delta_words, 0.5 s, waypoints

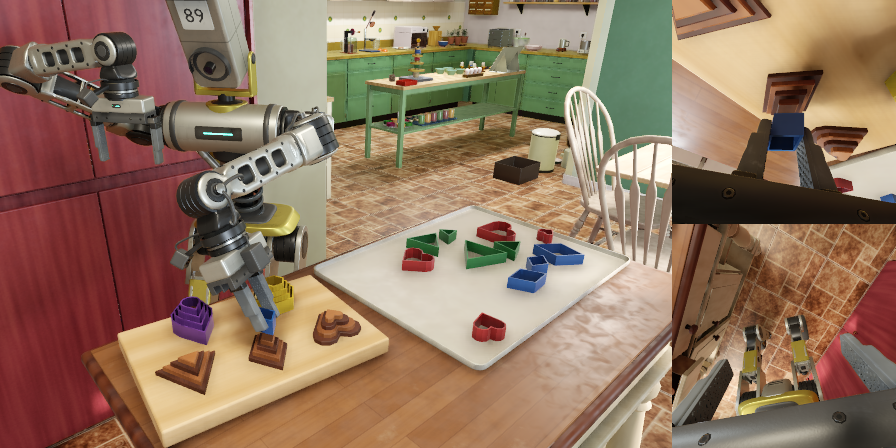R -419 294 1021, 0 100 0, -99 0 16, 110. L -105 446 666, 41 90 -16, 37 0 93, 27. Base. Camera 546, 0 40 92, 100 -1 0

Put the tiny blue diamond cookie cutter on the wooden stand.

R right 0 L right 1 down 12 near 2 ccw 1 close 4
